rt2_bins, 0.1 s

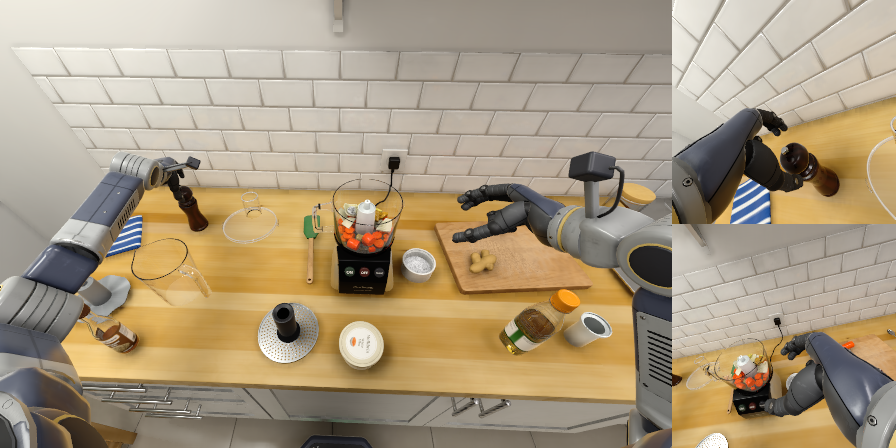R 448 -203 330, 28 69 -67, 93 -38 0, 75, tips 15 2 124, 23 91 126, 6 91 125, -10 40 66, -22 39 59. L 718 477 163, 26 10 -96, -88 -39 -27, 73, tips 15 -3 125, 24 -91 125, 7 -91 126, -10 -40 66, -22 -40 58. Base. Head 2 46. Camera 115 3 656, 69 2 -72, 4 -100 0

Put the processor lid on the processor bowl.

0 128 128 128 128 128 128 56 128 128 128 128 128 128 128 128 128 128 128 128 128 128 128 128 123 140 122 126 132 55 128 128 128 128 128 128 128 128 128 128 128 128 128 128 128 128 128 128 128 128
